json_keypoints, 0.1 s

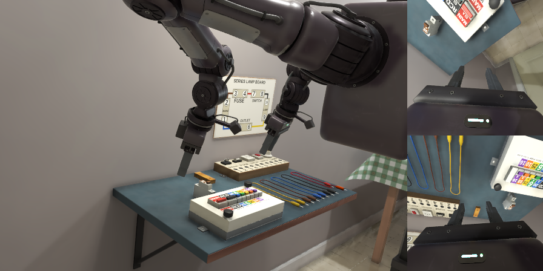R 442 -164 179, 31 5 -95, -29 96 -4, 50. L 420 214 177, 31 -1 -95, -65 73 -22, 50. Base. Camera -228 791 458, 70 -68 -22, -67 -73 12
{"right": {"points": [405.4, -170.6, 292.5, 452.6, -197.9, 180.0, 432.3, -130.6, 177.2]}, "left": {"points": [383.2, 215.0, 291.1, 397.2, 239.5, 169.2, 443.1, 188.3, 184.6]}, "base": [0.0, 0.0, 0.000]}

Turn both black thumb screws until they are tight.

{"done": true}
